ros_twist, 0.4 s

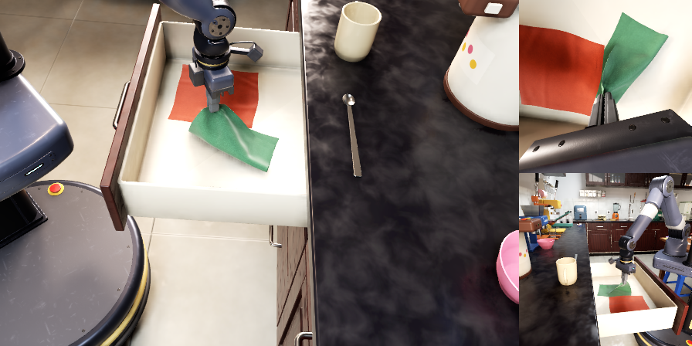R 221 458 751, 0 0 -100, 95 -32 0, 2. Camera 759 12 1448, -39 46 -80, 69 72 8

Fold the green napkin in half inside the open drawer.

twist: {linear: {x: -0.003, y: 0.004, z: -0.001}, angular: {x: 0.02, y: -0.01, z: 0.04}}
gripper: {position: 0.006}
